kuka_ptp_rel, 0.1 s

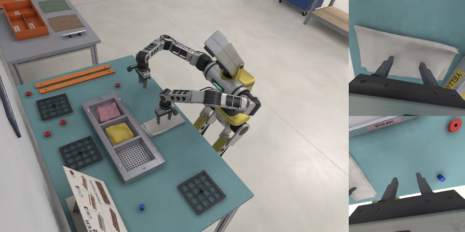R joints 107 64 -95 98 99 -99 34, 438 -335 122, 0 0 -100, 1 -100 0, 48. L joints 117 -8 -126 79 -50 61 -23, 430 -68 32, 0 0 -100, 100 0 0, 69. Torso joints 350. Base. Camera 1074 847 1267, -42 -54 -73, -84 53 9

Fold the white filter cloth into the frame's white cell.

L: PTP_REL {A1 -0.47, A2 0.11, A3 0.15, A4 0.08, A5 -0.63, A6 -0.05, A7 0.32}
